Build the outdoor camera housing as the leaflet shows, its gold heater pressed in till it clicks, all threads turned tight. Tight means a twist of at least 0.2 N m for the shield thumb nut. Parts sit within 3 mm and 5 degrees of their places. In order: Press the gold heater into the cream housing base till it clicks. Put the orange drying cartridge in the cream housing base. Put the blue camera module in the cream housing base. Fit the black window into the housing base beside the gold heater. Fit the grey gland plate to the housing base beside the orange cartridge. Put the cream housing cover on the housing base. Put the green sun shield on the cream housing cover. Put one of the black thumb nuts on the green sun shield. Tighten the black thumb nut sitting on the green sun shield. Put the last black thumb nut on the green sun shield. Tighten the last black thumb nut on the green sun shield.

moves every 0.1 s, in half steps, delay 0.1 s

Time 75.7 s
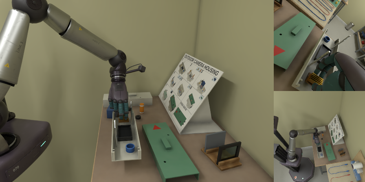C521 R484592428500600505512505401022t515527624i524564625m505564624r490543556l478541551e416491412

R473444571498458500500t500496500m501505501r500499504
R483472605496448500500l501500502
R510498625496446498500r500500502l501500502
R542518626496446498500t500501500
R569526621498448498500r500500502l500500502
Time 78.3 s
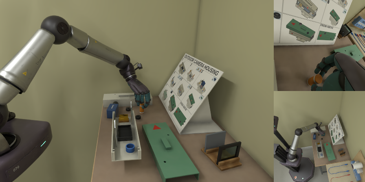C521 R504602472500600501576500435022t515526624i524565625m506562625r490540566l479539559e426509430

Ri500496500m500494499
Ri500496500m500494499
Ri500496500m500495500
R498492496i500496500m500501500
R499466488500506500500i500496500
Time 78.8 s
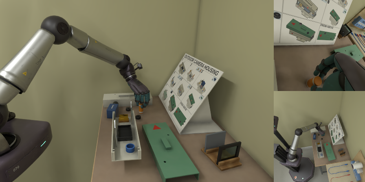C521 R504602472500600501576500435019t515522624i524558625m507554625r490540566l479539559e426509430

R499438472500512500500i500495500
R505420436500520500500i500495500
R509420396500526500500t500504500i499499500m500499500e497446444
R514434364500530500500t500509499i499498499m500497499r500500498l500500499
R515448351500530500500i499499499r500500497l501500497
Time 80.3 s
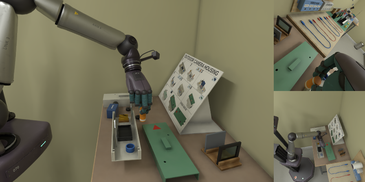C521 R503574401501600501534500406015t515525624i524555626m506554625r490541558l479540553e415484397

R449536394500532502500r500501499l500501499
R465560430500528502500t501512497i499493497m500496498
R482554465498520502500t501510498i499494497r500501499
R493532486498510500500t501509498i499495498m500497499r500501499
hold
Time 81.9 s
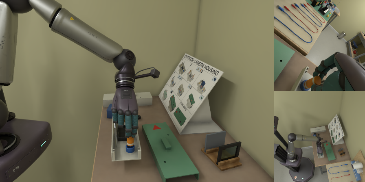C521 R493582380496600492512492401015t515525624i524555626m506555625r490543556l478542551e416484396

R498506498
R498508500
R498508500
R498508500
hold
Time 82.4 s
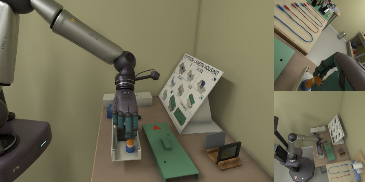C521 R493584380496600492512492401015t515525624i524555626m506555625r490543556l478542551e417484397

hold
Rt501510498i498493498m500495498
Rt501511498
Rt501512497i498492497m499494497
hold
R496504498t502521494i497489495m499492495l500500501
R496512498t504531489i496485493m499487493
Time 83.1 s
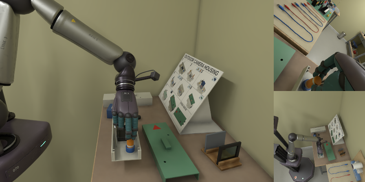C521 R493584380496600492512492401014t515525624i524554626m506554625r490543556l478542551e417485397

R496518498t504532489i496484493
R498522498l501500500
R498524498i497483492
R496526498i498482492
R496524498
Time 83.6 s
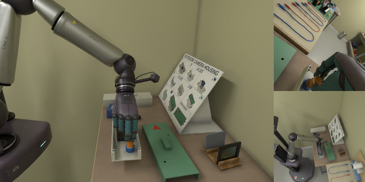C521 R493587380496600492512492401013t515526624i520555626m504553624r490543556l478542551e419485398

R496518498
Rt501530489i494484493
R498512498
hold
hold
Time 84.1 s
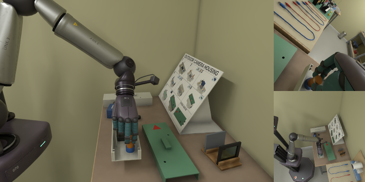C521 R493588380497600492513493401011t516528624i524554626m504554625r490543556l478542551e419486398

Rt502528490i496482492m501486493
hold
R496510498t501522493i500485493m501489494
R498504500t500508498i506493498m500497499
R500498500t499500500i503499500m499502501
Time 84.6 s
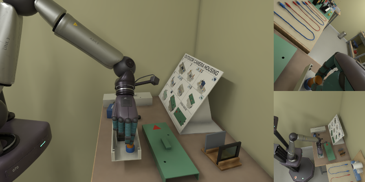C521 R493588380496600492512493401013t516527624i518557626m505553624r490543556l478542551e419486398

R502496500t499498500i500502500m498504501
R502492500500498500500t499496499i499504499m499506500
R498466502500494500500t499485499i500521498m499522499r500499502l500498502
R494436508500484502500t499476500i500531498m501531500r500497504l500499503
R480414533502466504500t500484501i501524500m502524501r500498506l501498506
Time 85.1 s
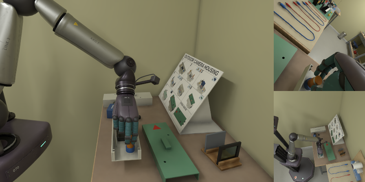C521 R493587380496600492513492401028t515520623i522564626m504563625r490543557l478541552e419485398

R463412564502448506500t500495501i501511500m502511500r500499503l501499504
R445442602502438506500r500500502l500500503
R432478625500438506500i501499500m501500500r500500502l500500502
R428510639500442506500
R426524643500444506500r500500502
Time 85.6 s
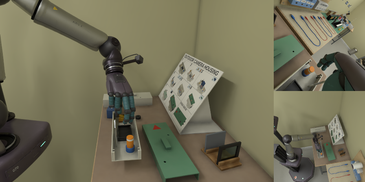C521 R486573394495599491545494411065t515506625i523587625m506586625r490540563l478540558e405479388

R425528645500446506500r500500502l500500501
R425530645500446506500r500500502
R429530647500446506500
R437530649500446506500
R449530652500446506500
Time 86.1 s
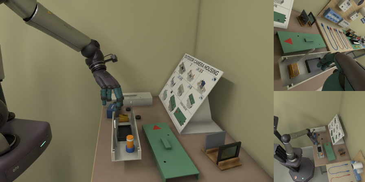C521 R471579425495599488576496436065t515506625i524587625m506586626r490540566l478539559e401479392

R463530654500444506500
R485534655498444506500
R505538650498444506500
R515554623498448504500
R514564587498454504500
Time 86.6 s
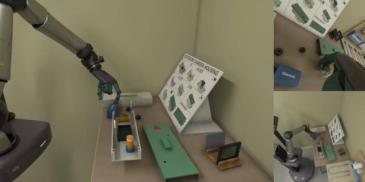C521 R465586457496599484595499470065t515507625i524587625m506586626r490540566l478539559e405485406

R508552546500468502500
hold
R502508504
hold
hold
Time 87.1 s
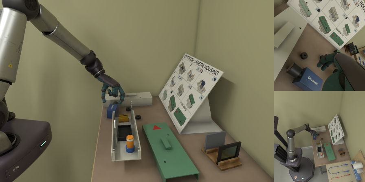C521 R467595468498598483600500492065t515506625i524587625m506586626r490540566l478539559e409489413

hold
hold
R502500498
hold
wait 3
R498512496t500504500i500495500m500495500
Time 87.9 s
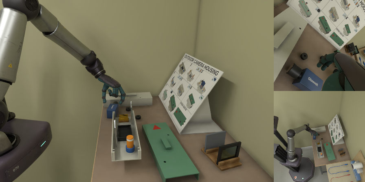C521 R468595468498599483600500491065t515506625i524587625m506586626r490540566l478539559e409489413

R496526496
R496536496t500504500i500495500m500495500
R498536498t500504500i500495500m500495500
R498530500t500504500i500495500m500495500
R498520500t500504500i500495500m500494500
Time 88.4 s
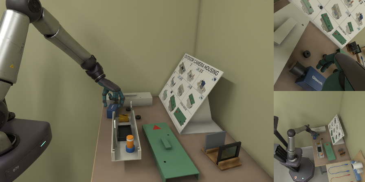C521 R468600468498599483600500491052t515512625i524579625m506579626r490540566l478539559e409491416

R498510500t500504500i500495500m500494500
Rt500504500i500495500m500494500
Rt500504500i500495500m500499500
Rt500505500i500495500
Rt500504499i500499500m500497499
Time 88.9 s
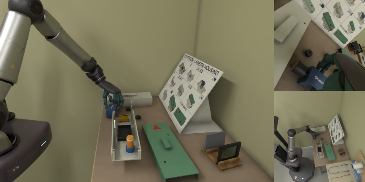C521 R467602468498599483600500491042t515516625i524573625m506573626r490540566l478539559e410492417

Rt501511498i499496499m500493498r500500498l501500499
Rt502519496i499492498m500490497r500500497l501500497
Rt502521496i499490498m500490497
R498482492t502521496i499490498m500489497r500500497l501500497
R495452486500498500500r500500497
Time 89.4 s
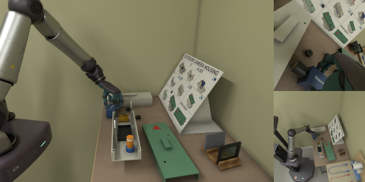C521 R467603468498599483600500491039t515518624i524572625m507572625r490540563l479540557e410492417

R486428459500496500500i499490498l500500498
R473414427500494500500r500500497l500500498
R463422392500492500500
R456434370500490502500r500501497l500501498
R462448358500490502500
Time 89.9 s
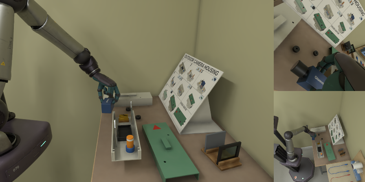C521 R463589456499599483600500495039t516518624i524572625m507571625r490540559l479540554e405484404

R476452355500492502500
R502454358500492502500t501521496r499501499l500501499
R532452363500490502500
R564454373500490502500
R589456388500490502500r500501499l500501499
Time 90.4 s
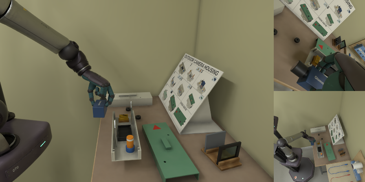C521 R462579427499599484600502502039t516518624i524572625m507571625r490542557l478541552e393476376

R607466399498492502500
R616484407498490500500
R602514420500490500500
R575546443500490500500
R542556466
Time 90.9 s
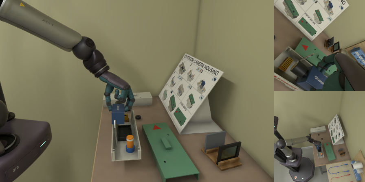C521 R484576408498599483600503509039t516518624i524572625m507572625r490542556l478542551e392476372

R517542485
hold
hold
hold
hold
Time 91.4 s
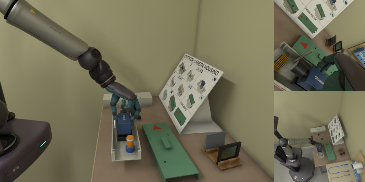C521 R487583405498599483599503511039t516518624i524572625m507572625r490542556l478542551e397477378

hold
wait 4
R498500500500498498500
R498504500498498498500
R498506500
R498506500
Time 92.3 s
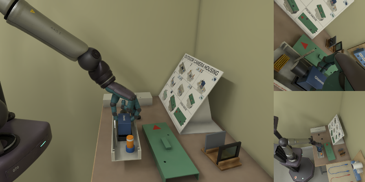C521 R487583405499598482599503512039t516518624i524572625m507572625r490542556l478542551e397477378

R498504498
R498504498
R498506498
R498508498
R498508498
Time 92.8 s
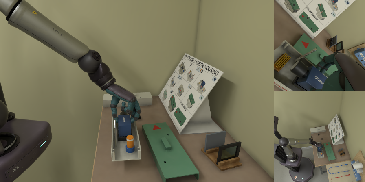C521 R487585405499598482599503512039t516518624i524572625m507572625r490542556l478542551e398477379

R498506498
hold
hold
hold
R496504500498500496500
R496508500496500492500
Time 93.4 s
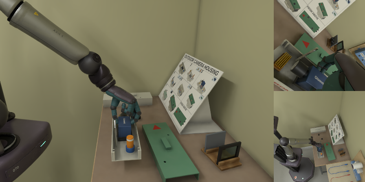C521 R487586405499598482599503512039t516518624i524572625m507572625r490542556l478542551e399477380

R496508500
hold
hold
hold
hold
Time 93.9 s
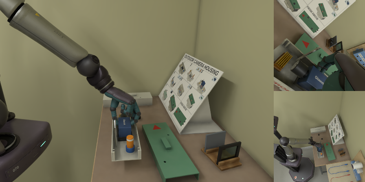C521 R487588405503598480599499512038t515518624i524572625m507572626r490542556l478542551e399477381

Rt500511498i499495499m499495498
R498498500t501500500i500499500m500499500
Rt500498500i500502500m500502500
Rt500496500i500504500m500504500
R498490498t500494500i500509500m500509500r500499502l500499501
R498480498i500507500r500497503l501498504
R498462498t500499500m500504500r500499506l500499503
R498452498r500499504l501498505
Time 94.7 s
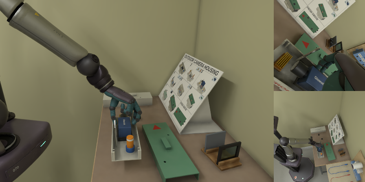C521 R487586405503598480599499512054t515511624i524580625m507580626r490541558l478541552e399477380

R498460498r500500503l500500503
R498476498r500500502l500500503
Rr500500502l500500502
Rr500500502
Rr500500502
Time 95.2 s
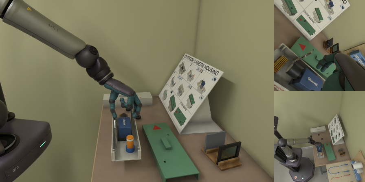C521 R487580405503598480599499512053t515512624i524581625m507581626r490540563l478540558e395476376

Rr500500502l501500501
R516498493502508500500t500512500i500488500m500488500l501499501
R551498482506522500500m500487500
R591498470510538500500t500511500i500489500m500492500e559510561
R622498461514552499500t501515496i499493498m499492497r500500499l500500499
R638498458516558497500t500502500i500498500m500498500r500500501l500500501
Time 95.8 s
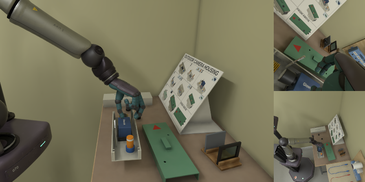C521 R494580403501599483600500502031t515523625i524569625m507570626r490540566l479539559e400477380

R644498454516562497500t501511497i499493499m500492498r500500499l500500499
R644498452516562495500t502524491i498486496m500487495r500500497l500500498
R644496452516562493500t499496501i500502500m500502500r500501500l500500501
R644496454514562491500i501508502r500500502l500500501
R644496454515562489500r500500502
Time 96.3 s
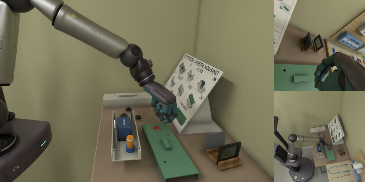C521 R523580395498600495592500460000t516543619i522558623m506558622r490540564l479539558e421485394

R642498454515562489500
R642498454513562487500m500501501
R640500454513562487500
R638508458511564484500
R620522463511562484500
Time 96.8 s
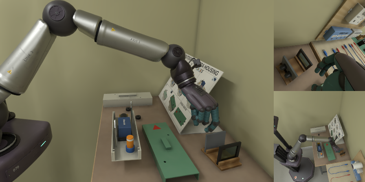C521 R554580386505600504565500424026t515526624i524568626m506568625r490540566l479539559e446502400

R589542474509558484500
R555542484505544486500
R524528493
R508510496
hold
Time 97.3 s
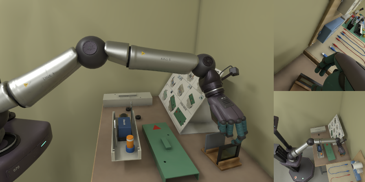C521 R572587381516599505533500405026t515526624i524568626m506568626r490540566l479539559e464525399

hold
hold
R500514498500500502500t500505500i500494500m500494500
R500528498500502502500
R500542498t500505500i500494500m500494500
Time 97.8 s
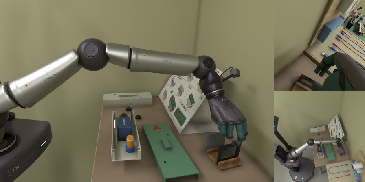C521 R573588381516599505532500405021t515528624i524565626m506565626r490540566l479539559e464526399

R498544498t500504500i500494500m500494500
R496536500t500504500i500494500m500494500
R496524500t500504500i500494500m500494500
Rt500504500i500494499m500494499
Rt500504500i500494499m500494499
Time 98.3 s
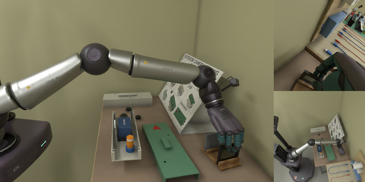C521 R573596381515599505531500405006t515535624i524556626m506555626r490540566l479539559e466529400

Rt500501500i500498500m500499500
Rt501506498i499498499m500498499r500500499
Rt502512495i498496498m499496497r500500497l501500497
Rt502515494i498494497m499494496
Rr500500497
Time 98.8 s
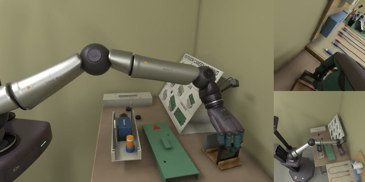C521 R573596381515599505531500405002t515537624i523553625m506553625r490540564l479539558e466530400

Rt501513496i499493498m500493497r500500497l501500497
Rr500500497
Rr500500497
R496496498m499494497r500500497l500500498
hold
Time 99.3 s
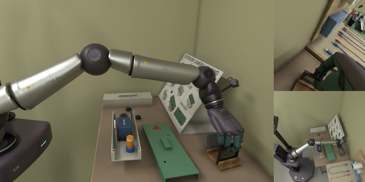C521 R573596381515599505531500405001t515536624i524553626m507553625r491540560l480539554e466530400

hold
Rr499501498l500501499
hold
hold
R496468498r500502499l500501499
R492438502
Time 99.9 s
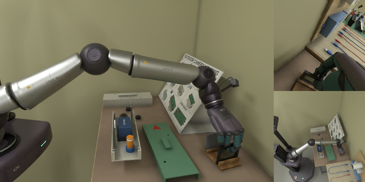C521 R573596381515599505531500405001t515537624i524553626m506553625r490540557l479540552e466529400

R475398511500504500500
R451380526500506500500
R420386546500508500500
R391406561500506498500
R371430572500506498500
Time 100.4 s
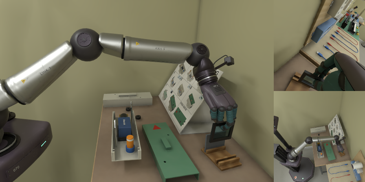C521 R564576386516599504528500404001t515537624i524553626m506553625r490542556l478541551e459519402

R360444578502506498500
R358452580500508500500
R358454582500508500500
R358454580500508500500
R356454582500506500500
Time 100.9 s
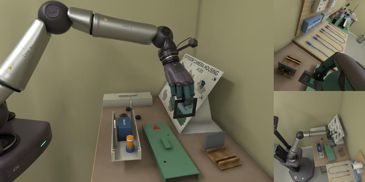C521 R537565403518598504523500403001t515537624i524553626m506553625r490542556l478541551e435499411

R356454580500506500500
R356456582500506500500
R358456582500508500500
R358458582500508500500
R358470584500508500500
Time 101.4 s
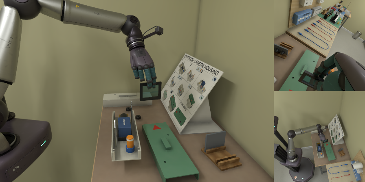C521 R508556420519598503519500402001t515537624i524553626m506553625r490542556l478541551e412488410

R362494580500508500500
R387546565500508500500
R420594546500510500500
R455618524
R480612509500506500500
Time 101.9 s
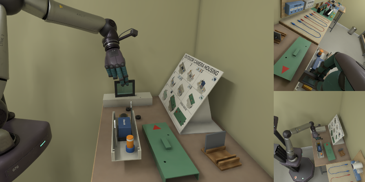C521 R484562433520598502513500401001t515537624i524553626m506553625r490542556l478541551e400485409

R492576502
R496538498
hold
hold
hold
